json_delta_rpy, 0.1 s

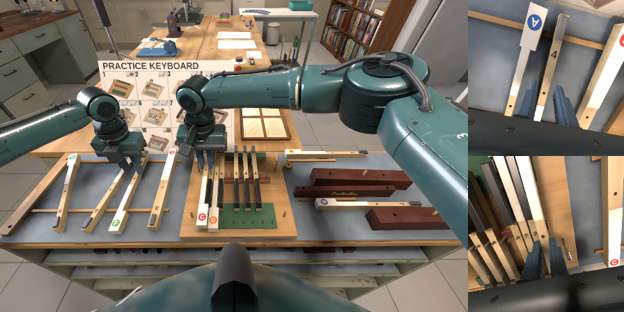R 485 77 86, 3 0 -100, -1 100 0, 11. L 488 289 59, 0 0 -100, 1 -100 0, 24. Base. Head 0 45. Camera 111 0 487, 71 0 -70, 0 -100 0

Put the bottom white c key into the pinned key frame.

{"right": {"position": {"x": 0.0, "y": 0.0, "z": -4.4}, "rotation": {"roll": 0.0, "pitch": 0.9, "yaw": 0.0}, "grip": 0.00}}
